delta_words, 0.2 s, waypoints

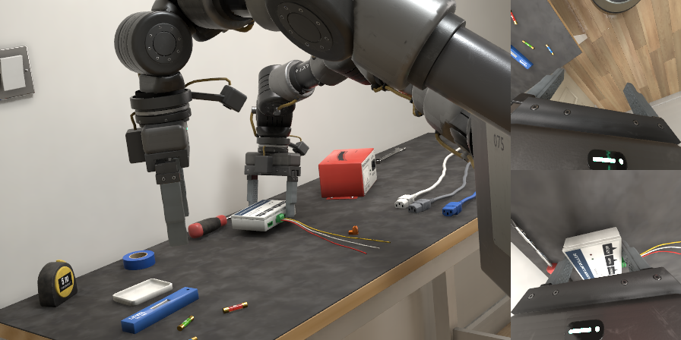R -23 470 1713, -15 96 -22, 84 0 -55, 81. L -122 264 963, 0 100 0, 7 0 -100, 110. Camera 1300, -3 22 98, 99 12 0

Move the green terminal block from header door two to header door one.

R right 8 up 50 near 11 tipaway 0 close 10 L right 1 up 1 near 1 tipaway 0
